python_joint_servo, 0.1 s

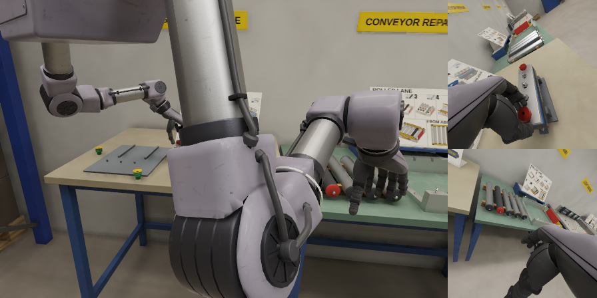R joints -15 22 125 14 -71 13, 401 -339 166, 0 1 -100, 100 0 0, 96, tips 15 -12 123, 26 105 124, 5 106 125, -16 106 122, -40 102 103. L joints -2 33 99 51 -64 -31, 454 391 104, -1 0 -100, -84 54 1, 34, tips 15 -22 124, 23 -72 125, 5 -71 125, -11 -40 66, -27 -37 59. Torso joints 632. Base. Camera -162 -480 444, 67 66 -33, 71 -70 2
right.servo_j([-0.264, 0.384, 2.176, 0.252, -1.237, 0.224])
right.gripper.move(0.096)
right.move_thumb(0.015, -0.012, 0.123)
right.move_index(0.026, 0.105, 0.124)
right.move_middle(0.005, 0.106, 0.125)
right.move_ring(-0.016, 0.106, 0.122)
right.move_little(-0.040, 0.102, 0.103)
left.servo_j([-0.036, 0.573, 1.729, 0.887, -1.114, -0.536])
left.gripper.move(0.034)
left.move_thumb(0.015, -0.022, 0.124)
left.move_index(0.023, -0.072, 0.125)
left.move_middle(0.005, -0.071, 0.125)
left.move_ring(-0.011, -0.040, 0.066)
left.move_little(-0.027, -0.037, 0.059)
torso.move(0.632)
base.move(0.000, 0.000, 0.000)

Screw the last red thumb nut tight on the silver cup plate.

right.servo_j([-0.263, 0.383, 2.176, 0.250, -1.237, 0.223])
left.servo_j([-0.110, 0.437, 1.810, 0.417, -1.030, 0.040])
left.move_thumb(0.015, -0.023, 0.124)
left.move_index(0.023, -0.071, 0.125)
left.move_little(-0.027, -0.037, 0.060)
